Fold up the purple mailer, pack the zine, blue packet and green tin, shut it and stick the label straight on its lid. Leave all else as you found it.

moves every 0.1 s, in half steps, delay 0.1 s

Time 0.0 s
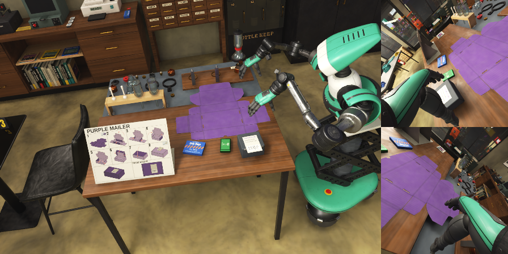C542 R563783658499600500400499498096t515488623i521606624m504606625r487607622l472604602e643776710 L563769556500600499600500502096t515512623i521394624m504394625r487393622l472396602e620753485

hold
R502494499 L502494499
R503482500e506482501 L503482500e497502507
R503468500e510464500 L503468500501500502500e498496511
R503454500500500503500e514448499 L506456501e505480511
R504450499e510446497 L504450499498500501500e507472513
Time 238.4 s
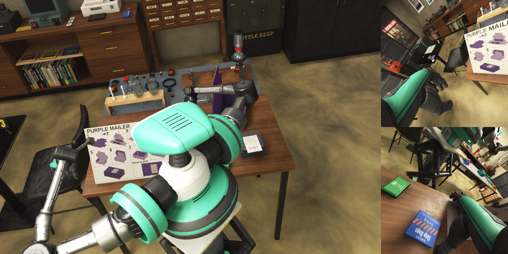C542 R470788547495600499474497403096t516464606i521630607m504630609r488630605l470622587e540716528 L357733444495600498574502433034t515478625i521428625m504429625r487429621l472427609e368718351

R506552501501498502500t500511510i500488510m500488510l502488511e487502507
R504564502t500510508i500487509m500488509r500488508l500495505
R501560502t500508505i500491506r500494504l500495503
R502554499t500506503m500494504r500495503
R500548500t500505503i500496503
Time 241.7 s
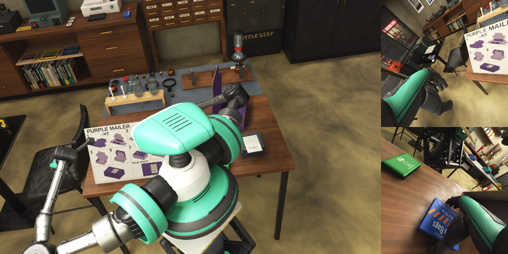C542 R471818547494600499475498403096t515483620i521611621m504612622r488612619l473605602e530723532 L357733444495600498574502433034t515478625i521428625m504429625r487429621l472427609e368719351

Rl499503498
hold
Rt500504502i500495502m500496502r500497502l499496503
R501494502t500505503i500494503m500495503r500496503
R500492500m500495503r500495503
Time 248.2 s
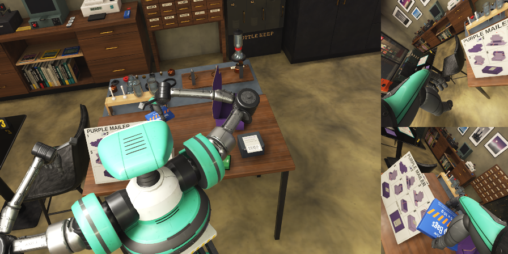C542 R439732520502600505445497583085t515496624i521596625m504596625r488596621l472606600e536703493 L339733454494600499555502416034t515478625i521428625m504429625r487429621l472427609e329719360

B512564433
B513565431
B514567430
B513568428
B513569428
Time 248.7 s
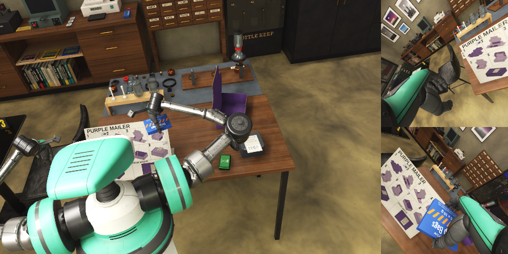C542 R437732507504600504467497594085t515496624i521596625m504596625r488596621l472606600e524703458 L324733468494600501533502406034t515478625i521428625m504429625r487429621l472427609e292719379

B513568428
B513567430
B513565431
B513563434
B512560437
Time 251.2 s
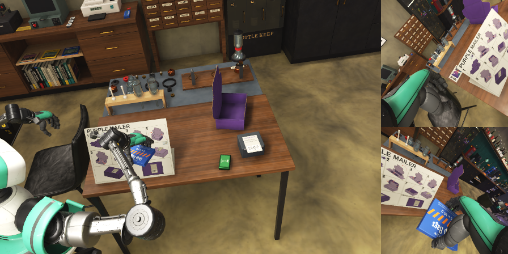C542 R422732463505600500542498590085t515496624i521596625m504596625r488596621l472606600e448703368 L314733514496600504457502410034t515478625i521428625m504429625r487429621l472427609e227719475

B487541428
B487543423
B486545420
B486547417
B486548415
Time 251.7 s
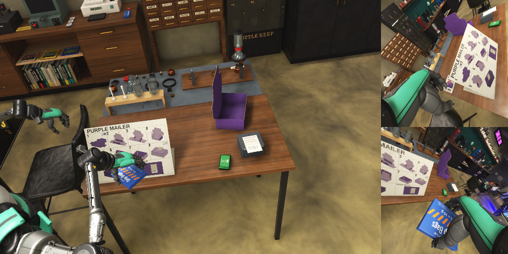C542 R415732437505600499565497576085t515496624i521596625m504596625r488596621l472606600e415703339 L325733516498600505434502425034t515478625i521428625m504429625r487429621l472427609e231719501

B486549414
B485549413
B485549414
B486548415
B486547418
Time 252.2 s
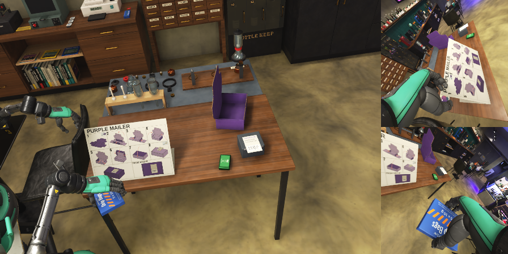C542 R398732412505600497586497552085t515496624i521596625m504596625r488596621l472606600e369703319 L337733514499600506414502449034t515478625i521428625m504429625r487429621l472427609e243719530

B486545420
B487542424
B488540428
B488537434
B489534439
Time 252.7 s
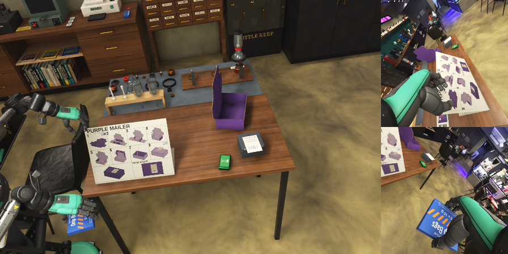C542 R378732395504600496597497526085t515496624i521596625m504596625r488596621l472606600e323703313 L348733510501600506403502475034t515478625i521428625m504429625r487429621l472427609e262719551

B490530446
B491527452
B492523460
B494518467
B495513475
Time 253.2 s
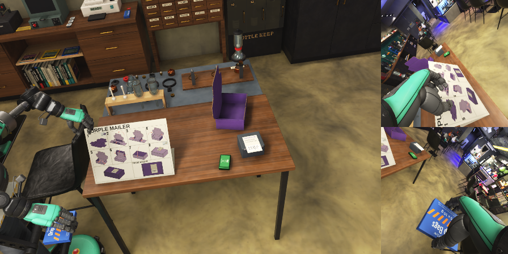C542 R363732387503600495600497508085t515496624i521596625m504596625r488596621l472606600e293703317 L354733506502600505400502492034t515478625i521428625m504429625r487429621l472427609e278719562

B496509483
hold
hold
hold
hold
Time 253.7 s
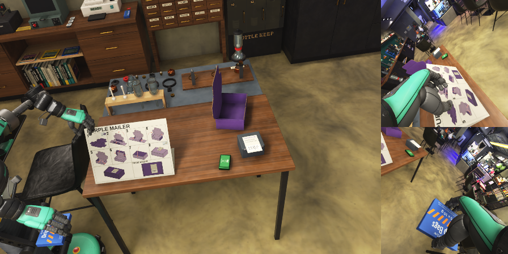C542 R360732386503600495600497504085t515496624i521596625m504596625r488596621l472606600e284703319 L355733505502600505400502496034t515478625i521428625m504429625r487429621l472427609e282719564

hold
hold
hold
hold
hold
L490500541500526500500t500503500i500497500m500497500r500496500l500496500
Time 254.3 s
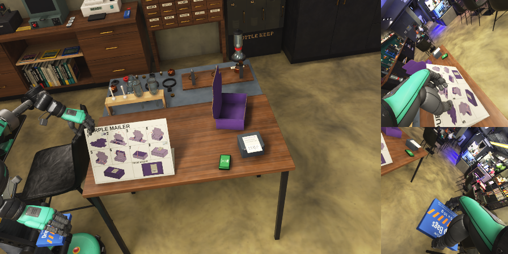C542 R360732386503600495600497504085t515496624i521596625m504596625r488596621l472606600e284703319 L355733505502600505400502496034t515478625i521428625m504429625r487429621l472427609e282719564

L480502586501550502500t500509500i500492500m500491500r500491500l500491500
L473498610500560500500t500514500i500487500m500486500r500487500l500486500
L472496611499562498500t500517500i500484500m500484500r500485500l500486499
L478496610499562498500t500518500i500483500m500483500r500483500l500487496
L480500606499562498500t500515500i500483500m500483500r501485500l500488495
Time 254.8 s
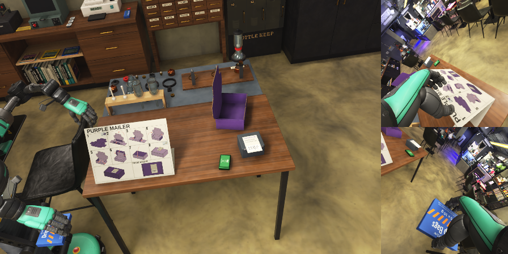C542 R360732386503600495600497504085t515496624i521596625m504596625r488596621l472606600e284703319 L350733524503600504406502535061t515491625i521415626m504415625r487415622l472411609e257712570

L480510603500560500500t500515498i500488499m500484500r501488500l500489495
L479524601500560500500t500510498i500493499r500493500
L478536600500558500500i500496499r500494500l500494497
L478544597502556499500r500495500l500497498
L480554588503552500500
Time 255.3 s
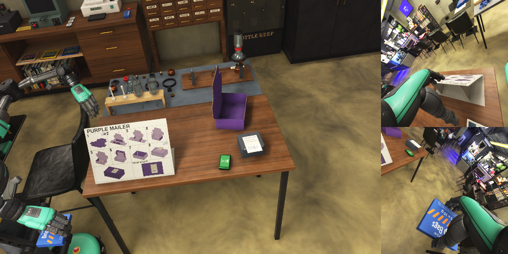C542 R360732385503600495600498504085t515496624i521596625m504596625r488596621l472606600e284703319 L345737551506600501438503578096t515512623i521397625m504394626r488397622l472397603e249709570

L482564577503548500500
L486580559501538502500
L490594541501526502500
L492602533503520500500
L492602533503520500500
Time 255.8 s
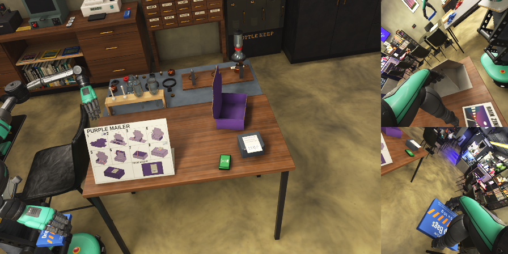C542 R360732385503600495600497504085t515496624i521596625m504596625r488596621l472606600e284703319 L341755569506600498471503596096t515512623i521394624m504394626r488393622l473398604e256714570

L492602533500520500500
L492602533500520500500
L492602533502520499500
L493594532503518500500
L495560521503512500500
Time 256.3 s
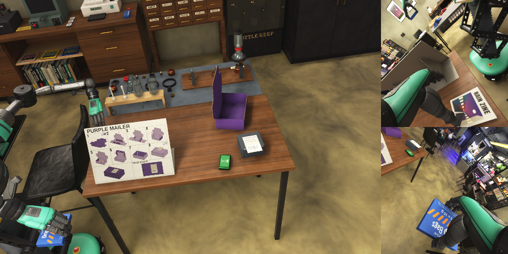C542 R360732385503600495600497504085t515496624i521596625m504596625r488596621l472606600e284703319 L339782577506600498488503599096t515512623i521394624m504394626r488393622l473398604e264721569

hold
hold
L499498498500500500500
hold
hold
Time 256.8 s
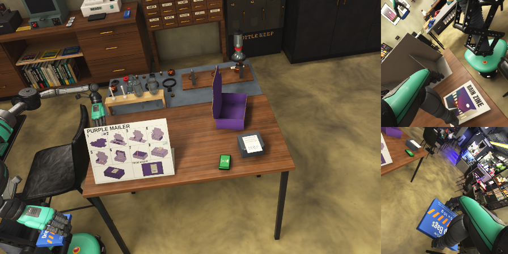C542 R360732385503600495600497504085t515496624i521596625m504596625r488596621l472606600e284703319 L338790580505600498493502600096t515512623i521394624m504394626r488393622l473398604e267724568

hold
L500498500t500503499i500496498m500498499
Lt499511495i500488493m500492495r500495498l499495497
Lt499517490i500483490m500486491r500487492l499492495
Lt501519486i500481485m500485488r500484489l498484488
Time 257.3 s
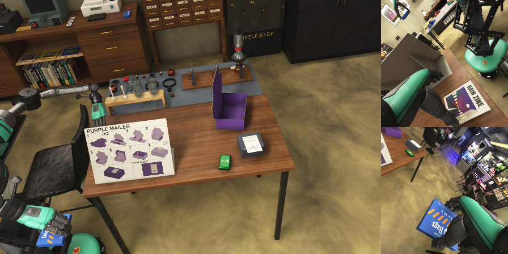C542 R360732385503600495600498504085t515496624i521596625m504596625r488596621l472606600e284703319 L338790580505600498493502600096t514519620i521387620m504389623r488390621l472397603e267724568

Lt502514488m500485488r500485488l498483485
Li500493493m500490492
Lt497503497m500493495r500492493
Lt499501499m500497498
L501506502t500497502i500502503m500503503r500503503l501504503
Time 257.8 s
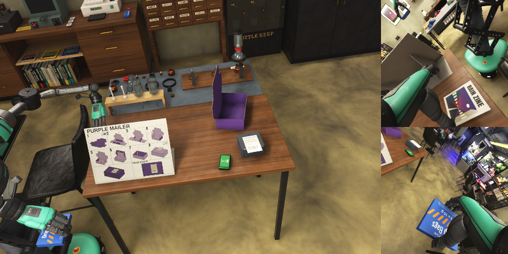C542 R360732385503600495600498504085t515496624i521596625m504596625r488596621l472606600e284703319 L338790580505600498493502600096t514536607i521371607m504370608r488371606l471381590e267724568

L506536505500502500500t501492507i500508507m500509508r500511509l501505505e523512494
L511570509500504500500t500488509i500512510m500512510r500512510l500506505e542528487
L510584507500504500500t500489508i500513510m500512509r500511508
L502584503t500492505i500506504m500506504r500505504
L498570501t500495503i500505503m500504502r500503502
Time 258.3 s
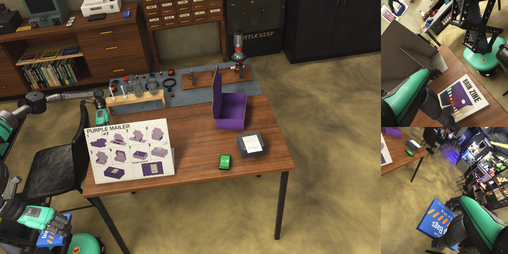C542 R360733385503600495600498504085t515496624i521596625m504596625r488596621l472606600e284703319 L340804582505600498496503600096t515524616i521383618m504383620r488383616l472388597e274729566

L497554500t500501500i500504502
L500538500t500506496i500502501
L500526500t500502499
L502512499t500496502i500501500
L500504500t500489505i500505502m500503501
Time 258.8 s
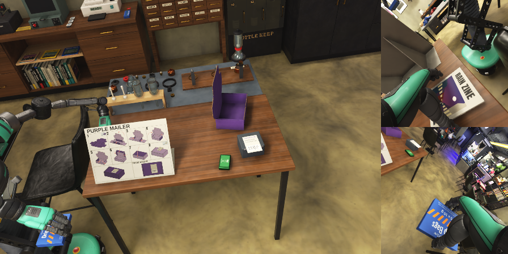C542 R360732385503600495600497504085t515496624i521596625m504596625r488596621l472606600e284703319 L340816582505600498496502600096t515524616i521387620m504385620r488385617l472388597e280736562

Lt500498501i500499500m500500501
Lt500497500i500501500m500501500
Lt500503499i500497499m500499500
L500504500i500498499
L500508500
L500510500
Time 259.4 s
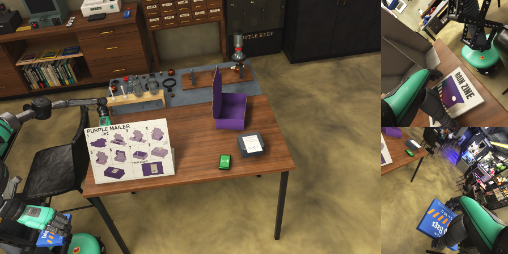C542 R360732385503600495600498504085t515496624i521596625m504596625r488596621l472606600e285703319 L340816582505600498496502600096t515520619i521387620m504386621r488385617l472388597e280737562

L500510500
Rt499511502m500496501r500497501 L500512500
L500512500
L500498500
Ri500493501m500497500r500499500
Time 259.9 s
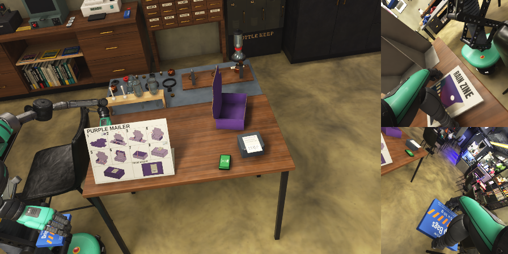C542 R360732385503600495600497504085t515495624i521595625m504596626r488596622l472606600e285703319 L340818582506600498495502600096t515521618i521386619m504386621r488385617l472388597e281738561

Lt501499500
hold
hold
hold
Lt499503500i500506503m500508502
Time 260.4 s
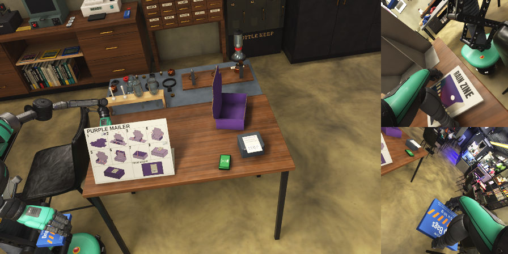C542 R360732385503600495600498504085t515495625i521595625m504596626r488596622l472606600e285703319 L340818582505600498496502600096t515520618i521386619m504386621r488385617l472388597e281738561

Lt500497502i501509503m499509502
Lt501488505i501509503m499509502
L498502501t501492504i501509503m500503503
Lt502490503i500509502m500509501
Lt502483505i500509502m500509501
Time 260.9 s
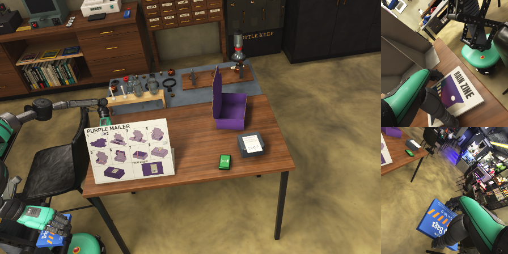C542 R360732385503600495600497504085t515495625i521595625m504596626r488596622l472606600e285703319 L340817582505600498496502600096t515516621i522396623m503392623r488385617l472388597e281738561

Lt503479505i500509502
Lm500503501
Rt501511501i499493501 Lt502481504i500510502m500501501
Lt502482504
Lt502483504m500501501
